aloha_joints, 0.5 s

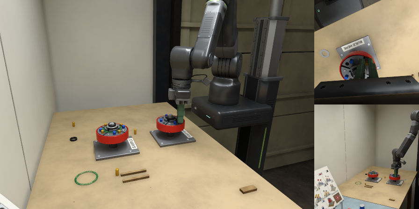R joints -41 34 113 0 33 57, 369 183 91, 0 0 -100, 28 96 0, 9. Torso joints 477. Base. Camera 691 882 395, -30 -90 -31, -95 31 1
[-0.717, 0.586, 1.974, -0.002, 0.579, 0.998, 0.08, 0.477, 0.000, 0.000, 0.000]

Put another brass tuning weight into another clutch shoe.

[-0.711, 0.534, 1.959, -0.001, 0.648, 0.982, 0.21, 0.477, 0.000, 0.000, 0.001]
